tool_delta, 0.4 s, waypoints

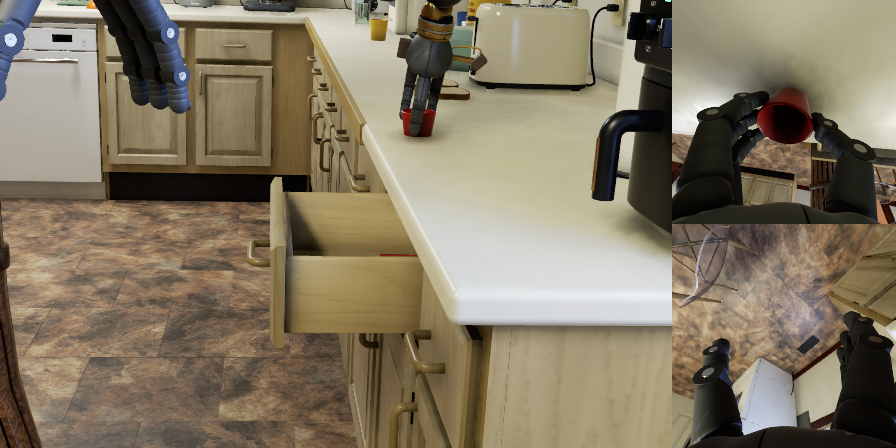R -181 109 673, 0 100 0, 66 0 75, 126, tips 0 -75 145, 23 74 147, 0 74 147, -23 74 147. L 148 277 1614, -12 97 20, -13 19 -97, 52, tips 0 38 145, 23 -25 147, 0 -32 146, -23 -23 147. Camera 500, 1 28 96, 100 -3 0

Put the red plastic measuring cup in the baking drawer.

R500500500 L495502470502500505501t500500500i500499500m500499501r500509500
